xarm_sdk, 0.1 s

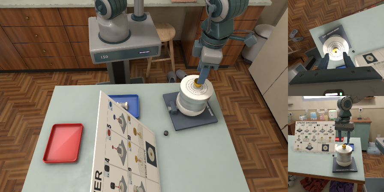R 523 242 201, 1 0 -100, 93 -36 1, 46. Base. Camera 892 -24 627, -59 13 -80, 20 98 1
arm.set_servo_cartesian([522.6, 242.2, 200.7, 179.4, -0.3, 69.1])
arm.set_gripper_position(352)
base.move(0.0, 0.0, 0.0)

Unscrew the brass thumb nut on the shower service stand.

arm.set_servo_cartesian([522.6, 242.4, 195.5, 179.4, -0.3, 69.1])
